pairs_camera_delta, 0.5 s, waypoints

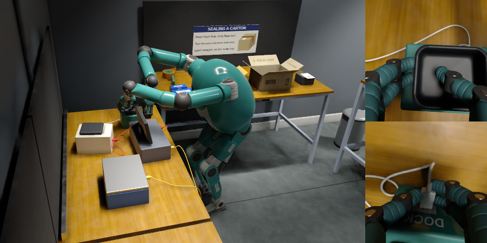R -227 -34 2112, -21 85 48, 45 52 -72, 9, tips 0 -13 143, 12 12 146, -12 14 146. L -337 -73 2052, -21 48 85, 96 -8 28, 23, tips 0 20 145, 12 -20 147, -12 -20 147. Base. Camera 1050, 4 -87 -48

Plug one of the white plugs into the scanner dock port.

R: position x=-10 y=+0 z=-3 rotation rx=-0.5 ry=-0.2 rz=+1.1 grip=-9 thumb thumb_x=+0 thumb_y=+27 thumb_z=-16 index index_x=+0 index_y=-23 index_z=-11 middle middle_x=+0 middle_y=-25 middle_z=-12 | L: position x=+4 y=+7 z=+5 rotation rx=+0.1 ry=+1.1 rz=-1.2 grip=-15 index index_x=+0 index_y=+11 index_z=-3 middle middle_x=+0 middle_y=+18 middle_z=-6 | base forward=+0 left=+0 turn_left=+0.0
